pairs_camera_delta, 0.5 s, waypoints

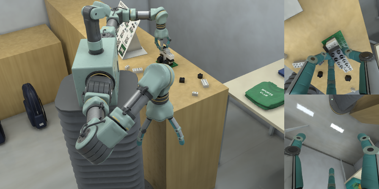R 63 135 1086, 5 80 60, 88 -32 36, 142, tips 0 -82 147, 71 41 147, -71 41 147. L 131 -304 2068, 8 80 60, 87 -35 36, 18, tips 0 37 146, 5 -5 145, -5 -4 144. Base. Camera 2048, -5 -80 -59

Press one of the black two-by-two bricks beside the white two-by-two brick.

R: position x=+0 y=+0 z=+0 | L: position x=+0 y=+0 z=+1 rotation rx=+0.1 ry=+0.0 rz=+0.0 grip=+17 thumb thumb_x=+0 thumb_y=+18 thumb_z=-1 index index_x=+5 index_y=-1 index_z=+2 middle middle_x=-5 middle_y=-1 middle_z=+2 | base forward=+0 left=+0 turn_left=+0.0
